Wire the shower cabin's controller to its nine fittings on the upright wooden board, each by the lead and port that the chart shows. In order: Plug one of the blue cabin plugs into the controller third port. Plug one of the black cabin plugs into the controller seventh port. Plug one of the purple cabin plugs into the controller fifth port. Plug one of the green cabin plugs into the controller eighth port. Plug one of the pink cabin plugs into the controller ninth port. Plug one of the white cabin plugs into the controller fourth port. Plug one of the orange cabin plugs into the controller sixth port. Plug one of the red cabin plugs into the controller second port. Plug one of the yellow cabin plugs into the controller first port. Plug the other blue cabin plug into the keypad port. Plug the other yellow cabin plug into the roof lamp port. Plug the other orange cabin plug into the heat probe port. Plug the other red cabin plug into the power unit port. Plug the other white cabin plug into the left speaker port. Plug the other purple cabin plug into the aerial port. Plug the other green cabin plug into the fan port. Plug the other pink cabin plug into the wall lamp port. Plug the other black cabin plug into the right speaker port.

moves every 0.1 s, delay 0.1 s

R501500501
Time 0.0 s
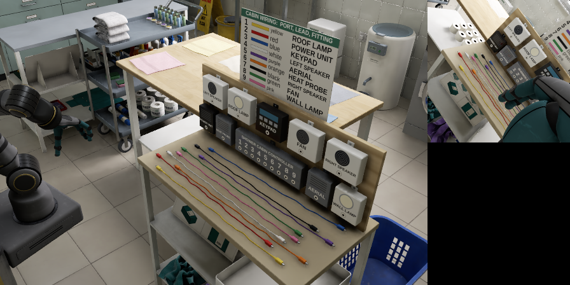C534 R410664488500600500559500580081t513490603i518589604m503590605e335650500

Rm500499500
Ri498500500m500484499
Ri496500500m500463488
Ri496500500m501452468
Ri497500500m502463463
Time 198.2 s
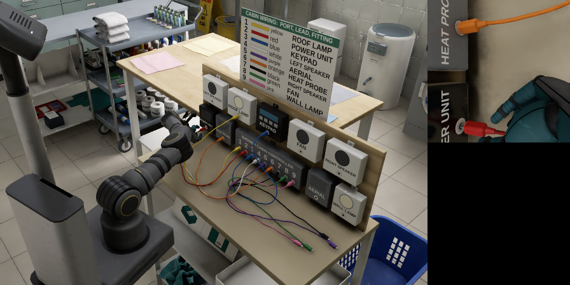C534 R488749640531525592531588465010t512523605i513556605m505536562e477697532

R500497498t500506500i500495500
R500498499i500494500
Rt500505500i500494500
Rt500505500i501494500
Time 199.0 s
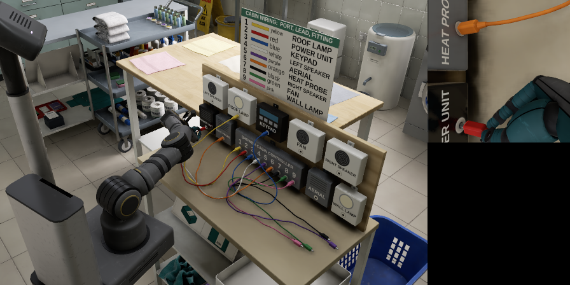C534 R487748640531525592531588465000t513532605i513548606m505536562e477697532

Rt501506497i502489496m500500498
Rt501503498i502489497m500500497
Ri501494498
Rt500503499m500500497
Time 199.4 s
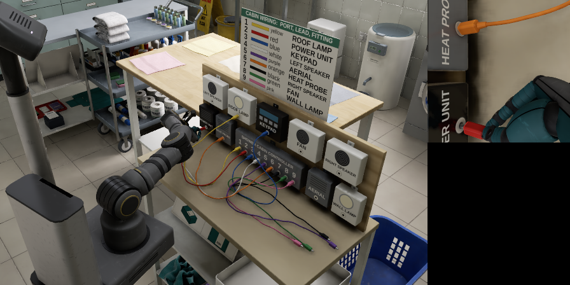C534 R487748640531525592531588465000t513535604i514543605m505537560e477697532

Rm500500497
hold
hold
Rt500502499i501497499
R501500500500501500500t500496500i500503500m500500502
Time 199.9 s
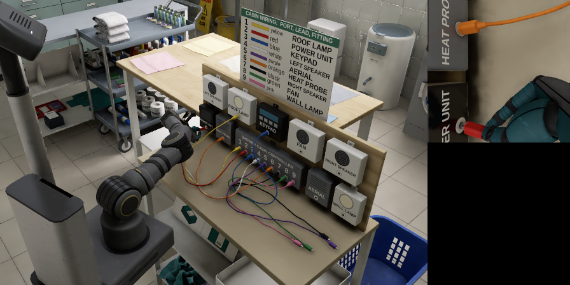C534 R487748640531525592531588465000t513535604i514544605m505537557e477697532

R502501501t500490500i499510500m500500505
R503503503t499489501i498512501m500500505
R505503505i498512501
R507502506i499508500
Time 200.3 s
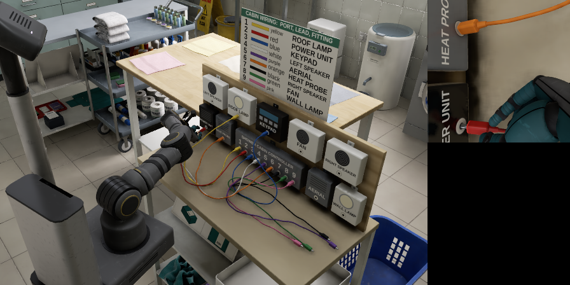C534 R488749640532525591531588465008t513525605i513555606m505537562e476698533

Ri499505499
R504500503t500499500i500502499
Ri500500499
Ri500497501
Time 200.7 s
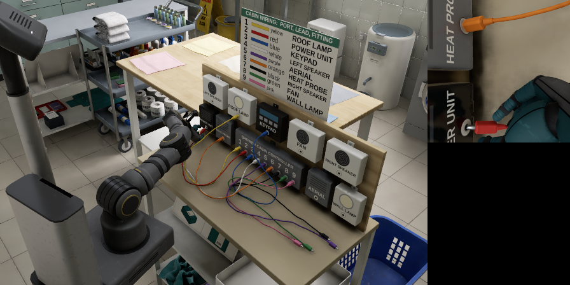C534 R489749642532525591531588465012t513523605i512560605m505537562e475698533

Ri500497501
Ri500496501
hold
hold
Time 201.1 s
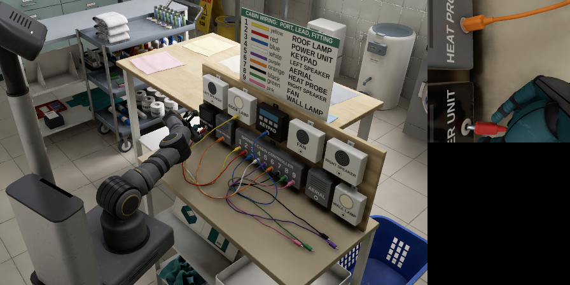C534 R489749642532525591531588465011t513523605i512557606m505537562e475699534

hold
hold
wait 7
R499499498497498497500
R498499497493496493500
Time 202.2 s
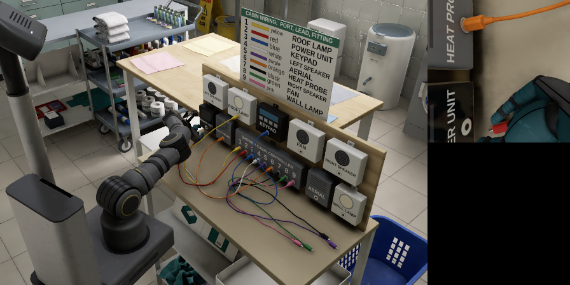C534 R489749642532525591531588465010t513523605i512556606m505537562e475699534

R496499496488493486500
R494500495484491481500
R492500494481489477500
R491500493479487474500
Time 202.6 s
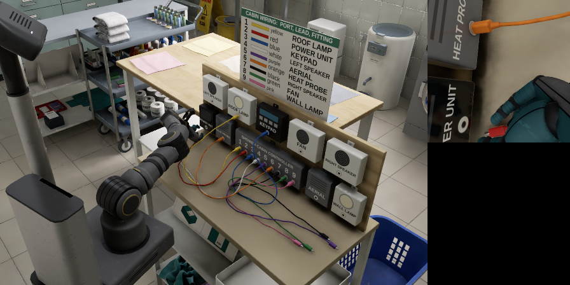C534 R488750641530532590547577457010t513523605i512556606m505537562e471697535

R492501493477486472500
R494502495476486471500
R496503497476486471500
R498504499477487472500
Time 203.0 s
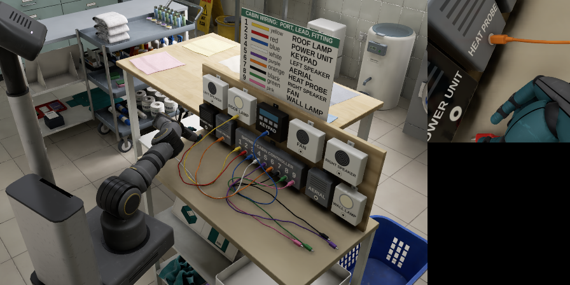C534 R485751639528544585574546452010t513523605i512556606m505537562e466697538

R498504499479488474500
R499504499482489477500
R499503499486491482500
R500502500489494487500
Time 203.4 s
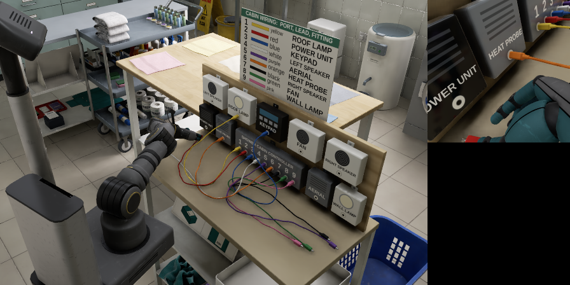C534 R484752638531554578589511457010t513523605i512556606m505537562e461698540

hold
R500500500497499496500
R500500499
hold
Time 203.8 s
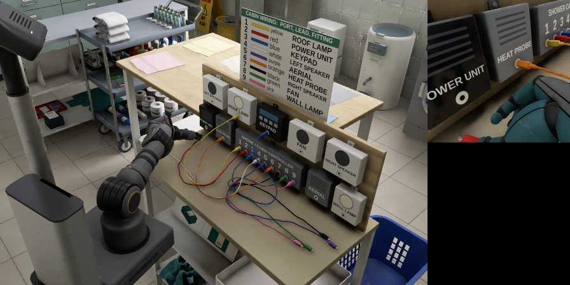C534 R484753638533556576592500460010t513523605i512556606m505537562e459699541

hold
hold
R504504506t500501500i500499500
R506510512
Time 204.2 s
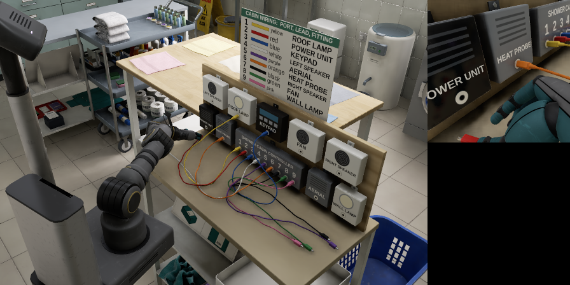C534 R484753638534556576592500460010t513523605i512556606m505537562e459699541

R508516516
R507519516t500501500
R507516512
R505511507
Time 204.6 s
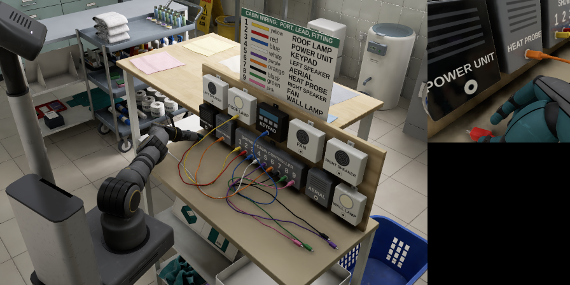C534 R486758643534556576591500459009t513524605i513555606m505537562e454707543

hold
R502502501
hold
Rt500503500i501495500
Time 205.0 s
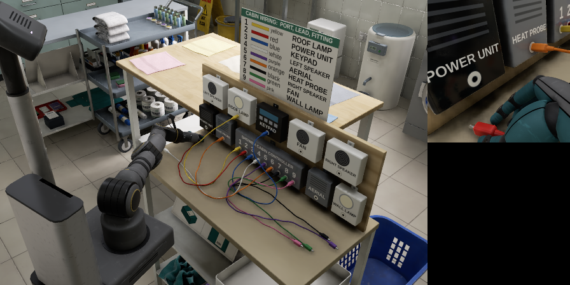C534 R487760644534556576591500460009t513524605i513555606m505537562e448714543

Rt500506500i501493500
Ri501492500
Rt499506500i500492500
Rt499503499i500495499
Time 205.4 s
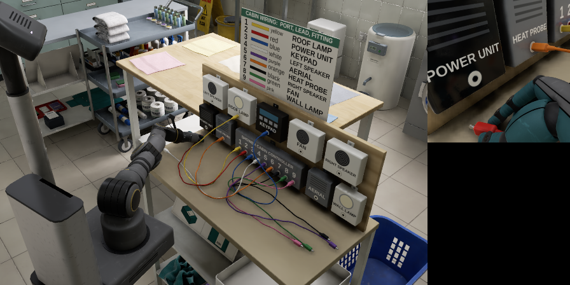C534 R487760645534556576592500460003t514528605i513550607m505537562e448714543

Rt500507498i502492497m500500499
Rt500511496i502489495m500500497
Ri501491496
Rt500508497i501495497m500500497
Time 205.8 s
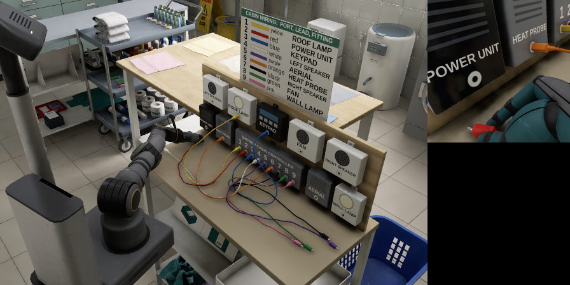C534 R487760645534556576592500460002t514528605i513547606m505537560e448714543

Rt500506498i501496498m500500497
Ri501495498
Rm500500498
hold
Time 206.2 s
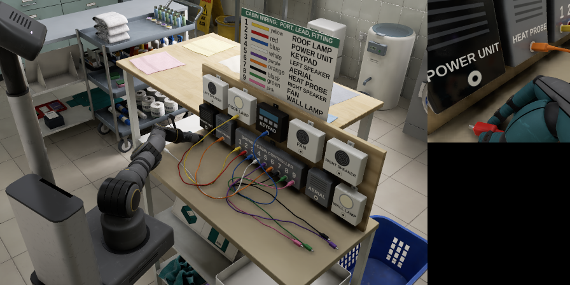C534 R487760645534556576592500460002t514528605i513549606m505537557e448715543

hold
R497494495503501504500
R495488490506503508500
R495484488511505514500
R496485488515506518500t500507498i501492498m500500499
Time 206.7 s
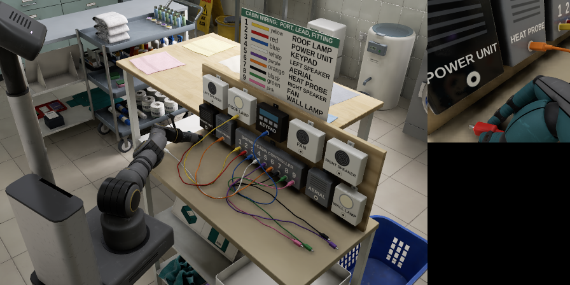C534 R486759643532555577591506458002t513528604i513549606m505537556e455707542

R498488490518508522500t500508498i501491497e533477489
R499490492521509525500t500509497i501490496m500500498
R501491493522510527500t501511497i502489496
R501491494523510528500t501510497i502491497m500500498
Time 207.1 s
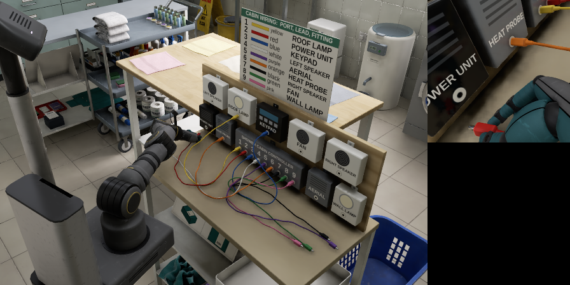C534 R485755641527548583584531455002t513528605i513548606m505537555e463701540

R500492494523510528500t501508498i501492498m500501498
R500492494523510528500t501507498i501493498m500501499
R500493494522510528500t501505498i501494498m500500501
R500493495522510528500t501507498i501493497
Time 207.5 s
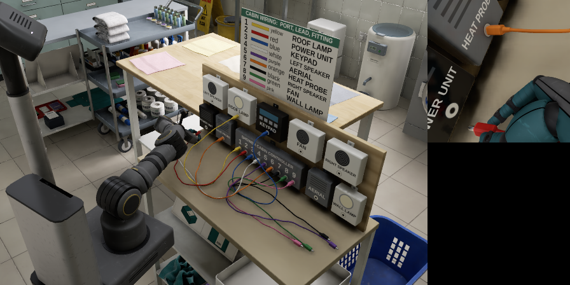C534 R485752639524532591560569460002t513528604i513549606m505538553e474696533

R503493498520509526500t501506499i501494498
R507493501518508522500m500500501
R510495504514506517500
R510496505511504512500m500500501
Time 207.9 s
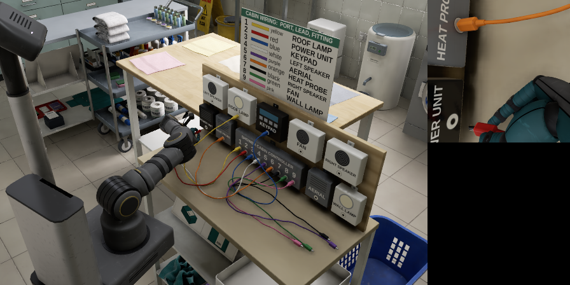C534 R486750638526521594535589470002t513528605i513549606m505537555e480696529

R507498504
R504499501503501504500
R502499500
hold
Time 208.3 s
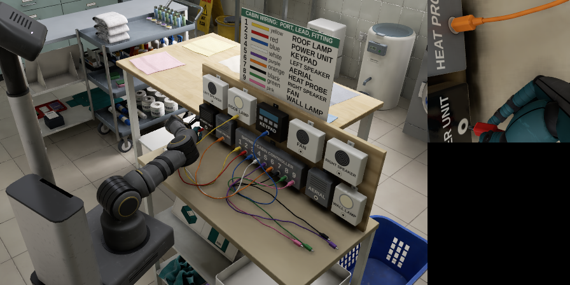C534 R488749640527516595524594478002t513529605i514549606m505537556e482697528

hold
hold
R501499501
R503499503
R504499504
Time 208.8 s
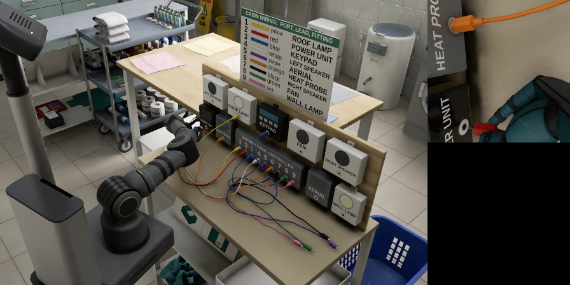C534 R489748640527516595524595477002t513529605i514549606m505537556e482697528

R505499505
R505499504
R505499503
hold
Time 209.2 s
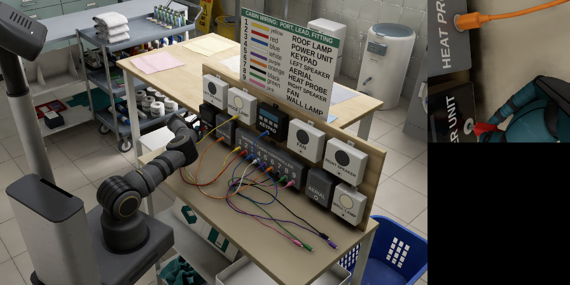C534 R490748642527516595523595477002t513529605i514549606m505537556e481698529

Rt502507498i501492498
Rt502508497i501491497m500500499
Rt502509497i501490497m500500498
Rt502510497i502489496
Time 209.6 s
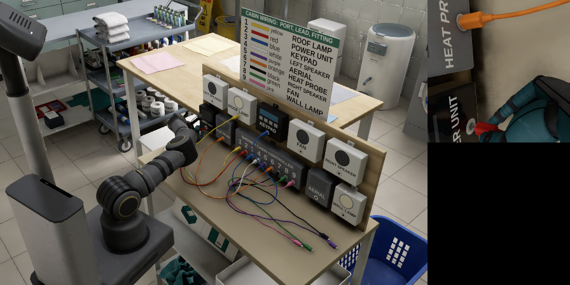C534 R490748642527516595524595477001t513529605i513549606m505537555e481698529

Rt502511497i502488496m500501498
R503499501499501501500t503519492i504480491m500501500
R504499502497502503500t504529486i506471484
R505499503496502505500t505530484i507470482
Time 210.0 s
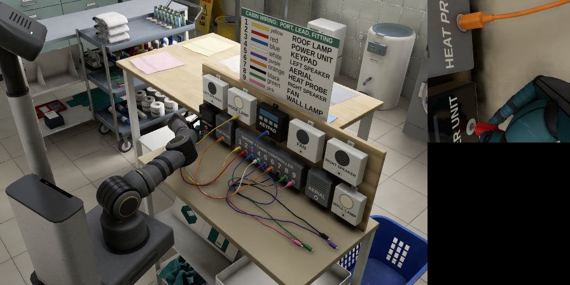C534 R490748642528517595522595476001t513530604i513548606m505538554e480698529

R505499504496502505500i507469482m500500499
R505499503497502504500t505529485
hold
R505499502
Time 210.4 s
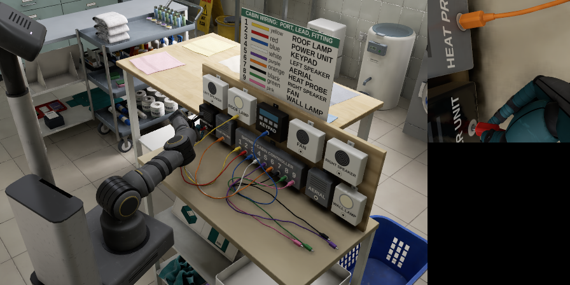C534 R491748643528522593518594472000t513530604i513548606m506538553e479699531

hold
hold
hold
R505499502499500501500
R506499503499501502500
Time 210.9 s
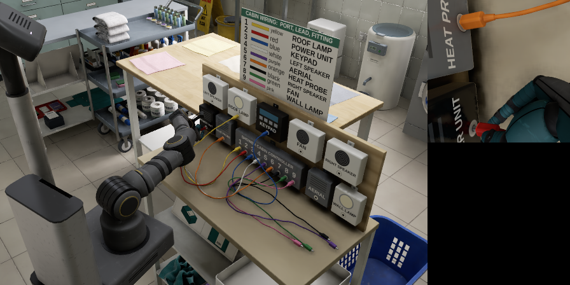C534 R491748643529523593517594472000t512530604i513548606m506538553e478699531

R508499504498501503500
R509499505498502503500
R510499505
R510499505
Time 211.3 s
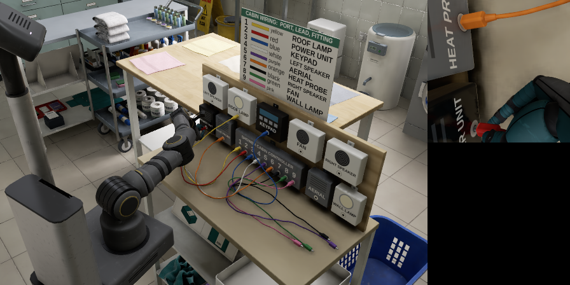C534 R491748643528525592515594470000t511531604i513548606m506538553e478700532

Rt508529485
hold
hold
R502499501t507522490i505476488
R499499499t502508497i501491497
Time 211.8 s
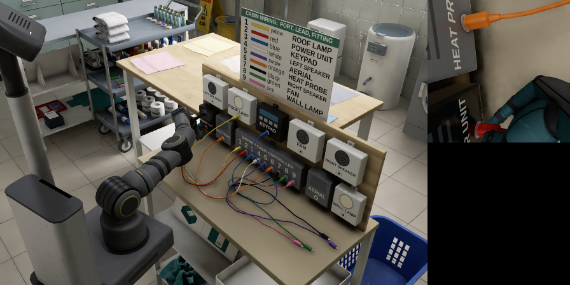C534 R492748643529526592513594469000t511531604i513548606m506538553e477700532

R499499498500500500500t500499500i500501500
Ri500501500
Rt500498500i500501500
Rt500498500i500501500
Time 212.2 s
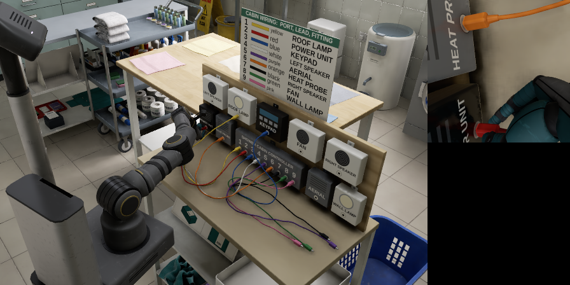C534 R492748643529526592513594469004t511528604i513551606m506538553e477699532

Rt500496500i499504499m500500501
Rt501496500m500501503
Ri500503499m500499504
Rt502499501i500501500m500498506
R500500499m500499504
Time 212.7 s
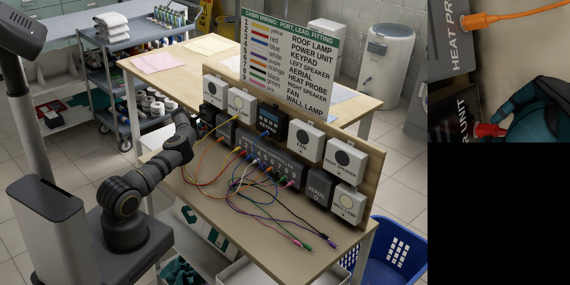C534 R492748643529526592513594469009t511524604i513555605m506538556e477699532

Ri500499500m500501503
Rm500500502
Rm500500502
hold
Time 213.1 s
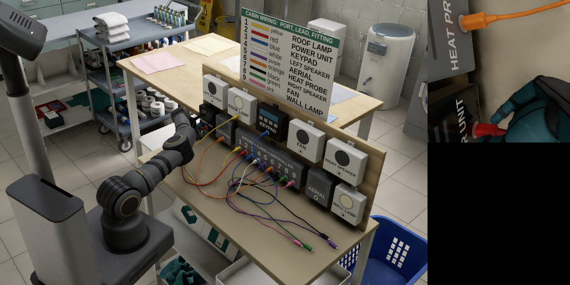C534 R492748643529526592513594469008t513525605i513554605m506537560e477699532

Rm500500502
hold
R498498495
R494495486
R489491477499496496500e520486480
R485488472499490491500
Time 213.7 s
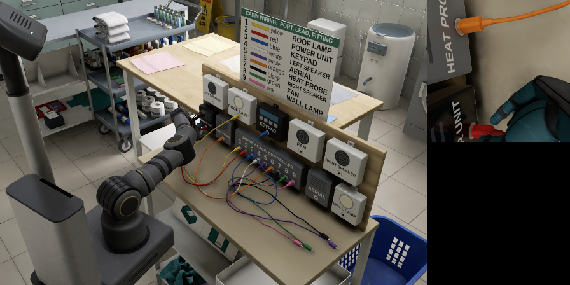C534 R491747641529526592513594469008t513525605i513554605m506537562e479698531

R483486473498482484500
R483485478498476479500
R483485482497473476500
R483486484497471474500
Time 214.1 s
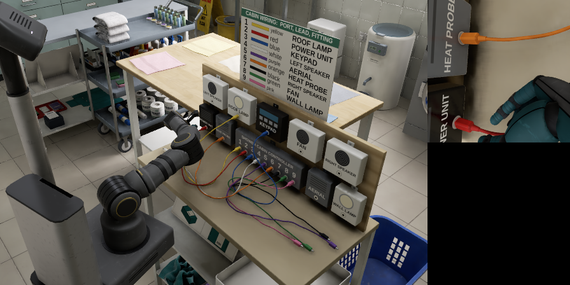C534 R484742632512523597540588474008t513525605i513554605m506537562e487690521

R483485485497471474500
R483485485497470473500
R484486486497470474500
R483488486497470474500e503479481
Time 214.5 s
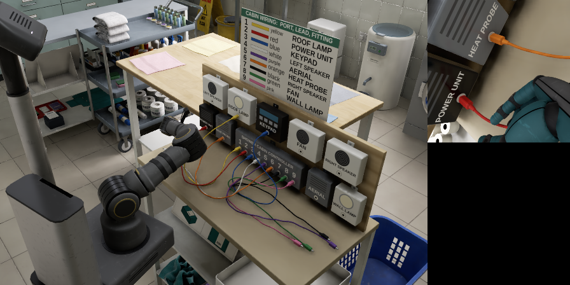C534 R479738628491525596567573488008t513525605i513554605m506537562e488684517

R483491486497470474500e502482483
R481494485497470474500e501483484
R481499485497471473500e500485486
R480503485497471473500e499487489
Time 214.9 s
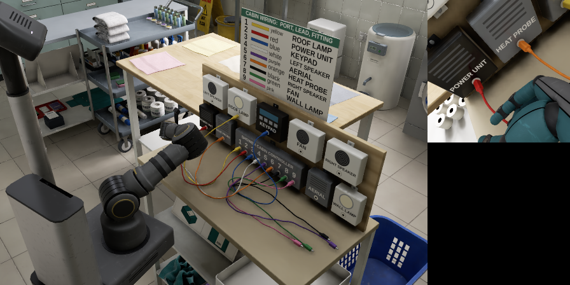C534 R471736622466535587587547516008t513525605i513554605m506537562e489676510

R479507485497471474500e499489490
R478509485497470474500e499491492
R478510484497470474500e499492492
R478511484497470474500
